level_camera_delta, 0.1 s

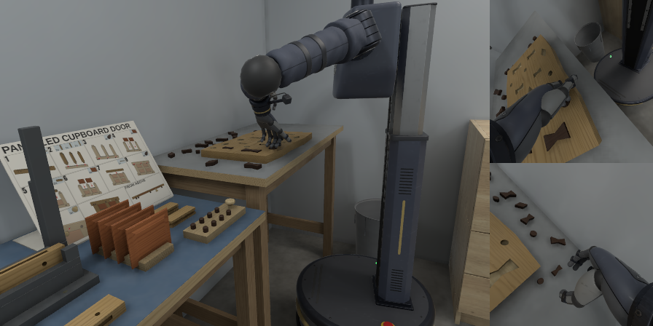R 108 160 1599, 0 100 0, -96 0 30, 50, tips 15 14 124, 23 80 125, 6 79 125, -10 40 66, -21 39 60. L 77 257 1085, -15 97 -18, -51 -23 -83, 0, tips 65 -96 80, 23 -80 105, 5 -79 109, -13 -79 106, -32 -68 91. Base. Camera 1133, -1 27 96, 100 5 0

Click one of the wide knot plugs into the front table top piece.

R498501501500500500500t500501500i500500500m500500500r500500501l500500500 L497503494499500497500t499500499i500500500m500486509r500500500l500500500 B500500500
